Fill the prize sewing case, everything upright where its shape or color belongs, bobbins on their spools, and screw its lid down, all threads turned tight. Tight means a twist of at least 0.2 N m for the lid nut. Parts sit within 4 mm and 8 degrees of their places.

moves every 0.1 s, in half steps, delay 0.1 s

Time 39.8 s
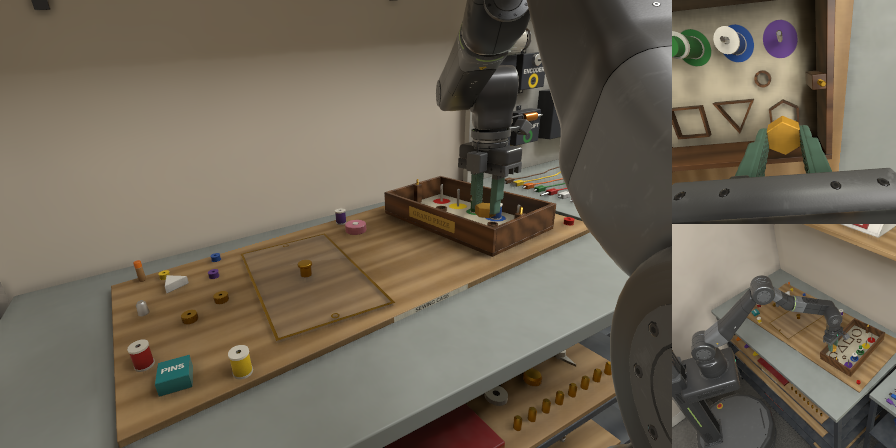C522 R567576438500600500552500415033e546465364

R500536497
R500518497
R501504498
hold
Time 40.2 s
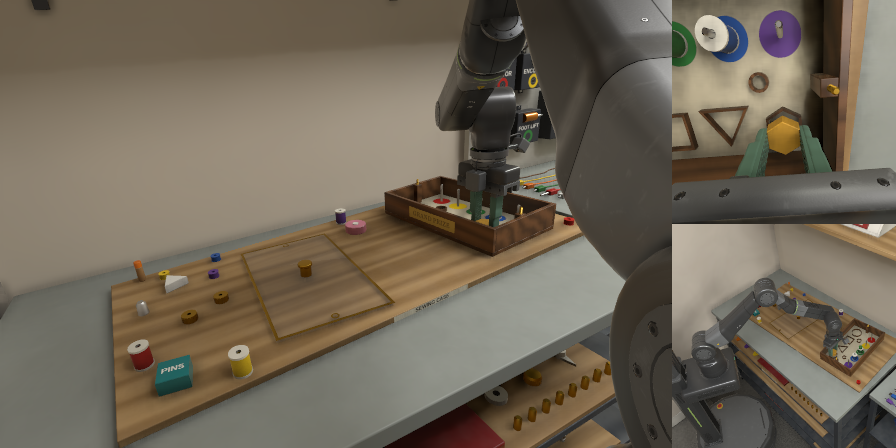C522 R567583438500600500553500415033e546469366

hold
R500504497500502500500
R501512498
R501514498
R500512500
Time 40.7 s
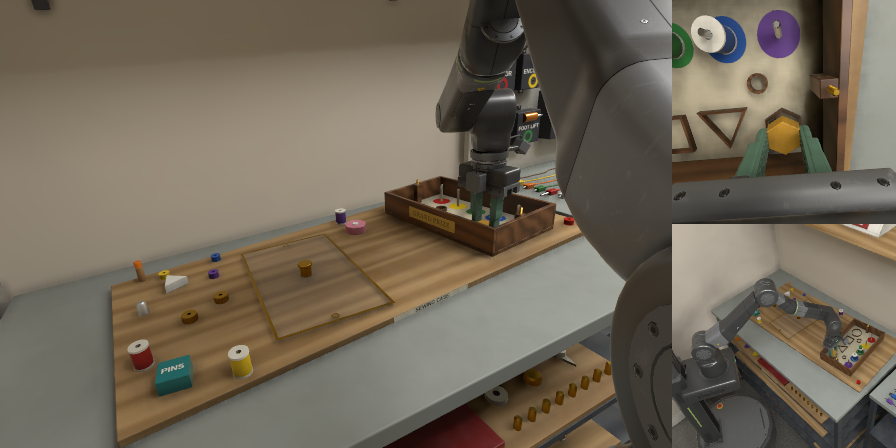C522 R567584438500600500552500415033e546470367

R498508499
R500504497500500500510
R500500497500500500508
hold
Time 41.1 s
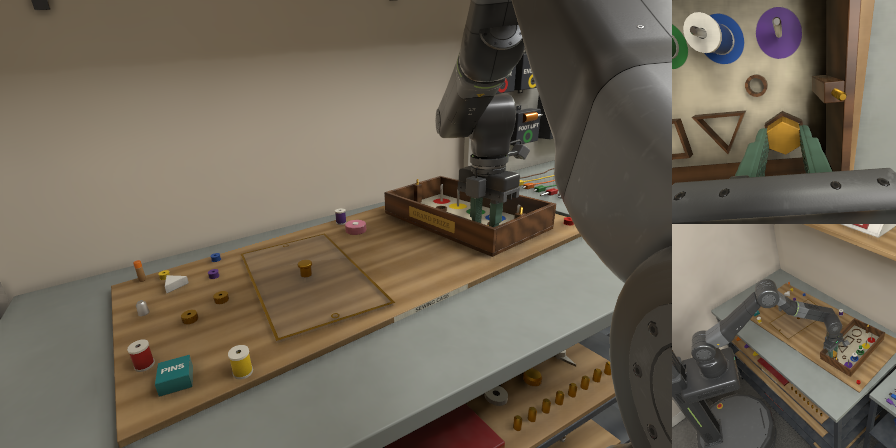C522 R567586438500600500552500415033e546471368

hold
hold
hold
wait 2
R500480497
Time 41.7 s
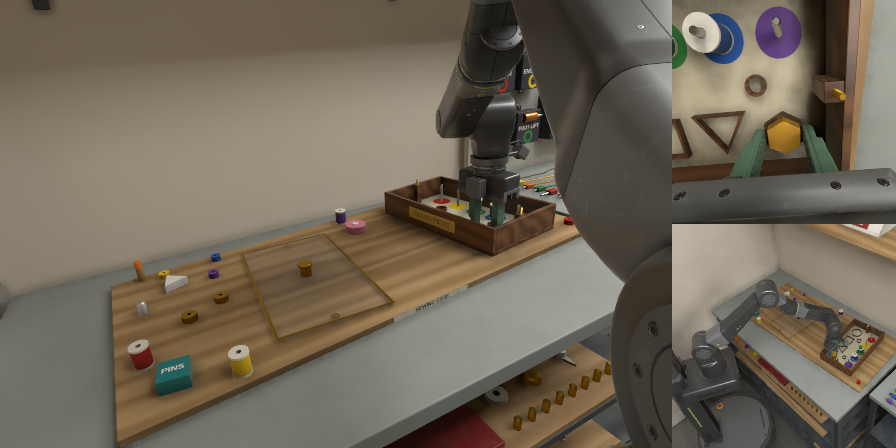C522 R567586438500600500552500415041e546471368

R498460499
R492444497502498501500
R482440494500496500504
R457452491500490500500
